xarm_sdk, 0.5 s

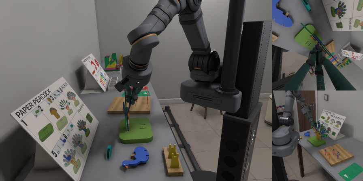R 226 433 198, 48 -29 -83, 65 75 12, 8. Base. Camera -268 940 476, 64 -70 -32, -75 -66 -4
arm.set_servo_cartesian([225.6, 433.4, 198.3, 171.9, 33.3, 134.8])
arm.set_gripper_position(51)
base.move(0.0, 0.0, 0.0)

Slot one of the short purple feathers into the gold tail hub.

arm.set_servo_cartesian([227.2, 432.3, 194.8, 171.8, 33.3, 134.8])
arm.set_gripper_position(36)
base.move(0.1, -0.1, 0.0)
